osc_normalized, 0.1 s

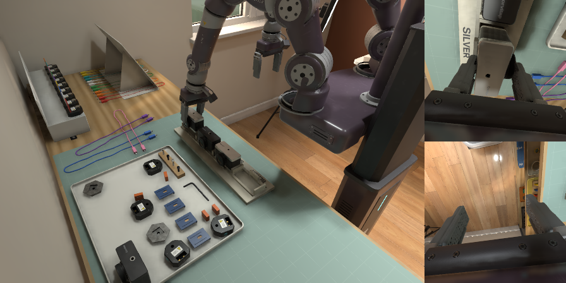R 348 45 220, 0 0 -100, 0 100 0, 94. L 411 358 89, 12 10 -99, -1 99 10, 58. Base. Camera -354 791 657, 65 -45 -62, -57 -82 0

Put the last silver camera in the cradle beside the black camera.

[0.000, 0.000, 0.000, 0.000, 0.000, 0.000, -1.00, 0.003, -0.002, -0.025, 0.000, 0.000, 0.000, -0.04, 0.000, 0.000, 0.000]
